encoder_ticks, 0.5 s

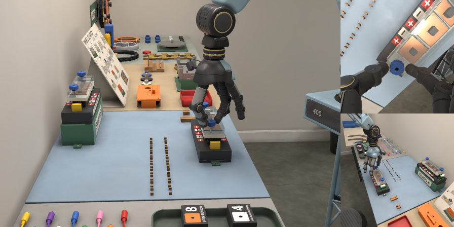R joints 58 16 45 132 -19 37 164, 488 -140 120, 0 0 -100, -96 -28 0, 30, tips 0 -28 176, 30 95 176, 0 25 178, -30 94 176. Torso joints 476. Camera 1043 862 558, -37 -86 -35, -92 39 0
2713,2231,2557,3554,1835,2473,3915,30,0,-28,176,30,95,176,0,25,178,-30,94,176,476

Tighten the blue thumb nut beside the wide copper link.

2800,2258,2659,3552,1778,2491,3609,32,0,-28,176,30,123,158,0,26,178,-30,123,158,476
